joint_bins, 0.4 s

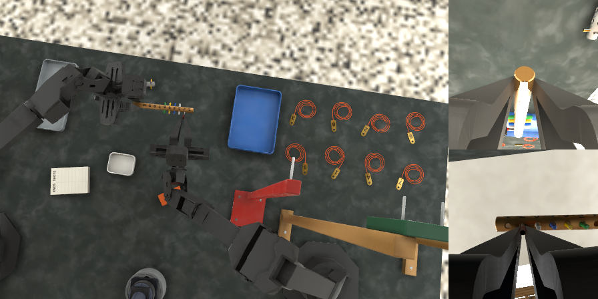R joints 65 37 96 -105 67 139, 453 -59 104, 99 3 -9, -3 100 7, 3. L joints 38 37 59 19 69 -56, 480 62 117, 3 -41 -91, 100 2 2, 13. Camera 247 -185 965, 16 1 -99, 9 -100 0

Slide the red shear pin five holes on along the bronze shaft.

136 125 134 132 134 129 4 128 128 128 128 128 128 34
